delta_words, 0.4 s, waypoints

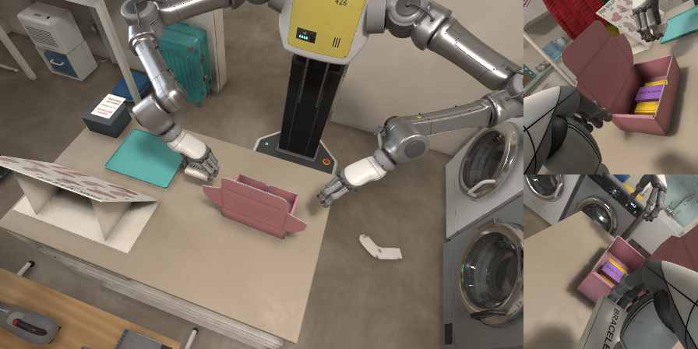R -156 781 533, 0 100 -5, 94 -2 -35, 74, tips 11 5 134, 25 95 136, 7 96 135, -11 96 131. L 268 743 435, -13 99 -5, 91 14 40, 104, tips 9 10 133, 25 -112 135, 6 -113 135, -11 -113 132. Base. Camera 896, 4 84 55, 100 -5 0

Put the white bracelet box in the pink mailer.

R right 146 down 2 near 55 cw 1 close 15t501516500i500491500m500496500r500498500 L right 0 close 1t500500500i500500500m500500500r500501500 B500500500
